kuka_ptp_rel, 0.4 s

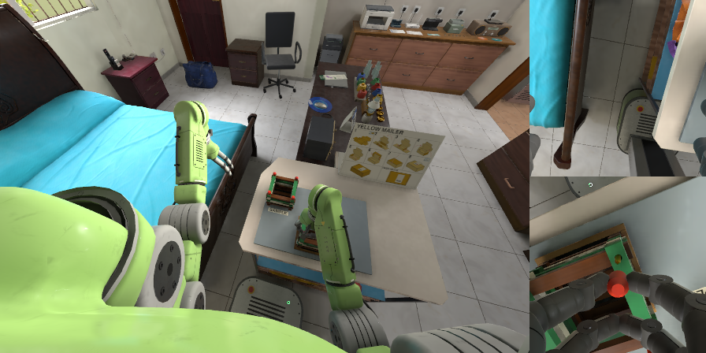R joints -22 -34 63 81 124 142 75, 378 -79 149, 0 0 -100, 32 95 0, 10, tips 18 -12 146, 18 14 146, -18 7 143, -18 -5 143. L joints 21 -16 95 36 116 153 -164, 471 347 282, 0 0 -100, 18 -98 0, 126, tips 18 74 147, 18 -74 147, -18 -74 147, -18 74 147. Torso joints 813. Base. Camera 103 21 850, 56 16 -81, 27 -96 0

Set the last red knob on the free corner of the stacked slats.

R: PTP_REL {A1 -0.57, A2 -0.63, A3 -0.58, A4 1.03, A5 0.28, A6 -0.38, A7 0.86}
R: GRIP(0.0)
